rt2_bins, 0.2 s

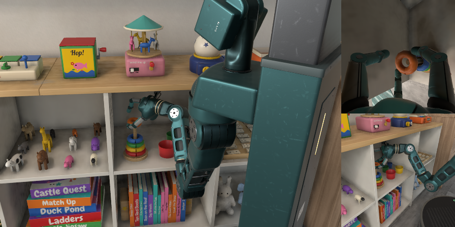R 570 -224 614, 80 1 -59, -59 -1 -80, 61, tips 0 -31 149, 37 21 152, -37 21 152. Camera -266 679 1208, 52 -74 -42, -81 -59 2

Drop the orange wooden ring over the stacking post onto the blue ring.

0 129 128 118 127 137 128 175 128 128 128 128 128 128 128 128 128
